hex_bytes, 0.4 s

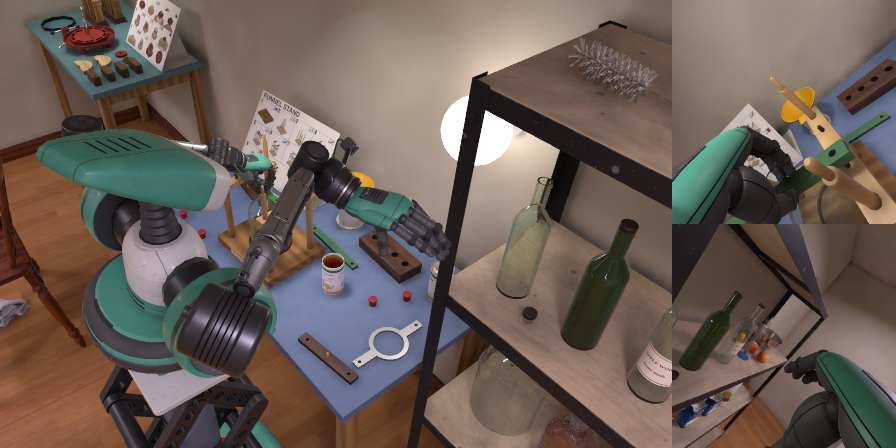R 132 666 699, 44 88 -21, 79 -48 -38, 96, tips 15 -12 123, 21 106 124, 4 106 125, -13 107 122, -28 104 102. L -205 1025 1327, 2 99 17, -75 13 -65, 14, tips 15 -32 124, 24 -59 124, 8 -63 126, -10 -43 56, -22 -42 51. Base. Camera 2045, 0 66 75, 100 -1 0

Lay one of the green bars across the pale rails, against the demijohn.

8008008008008008000008008008008008008008008008008008008008008008007FD81381291F7EA7A1FFF800800800800800800800800800800800800800800800800800800
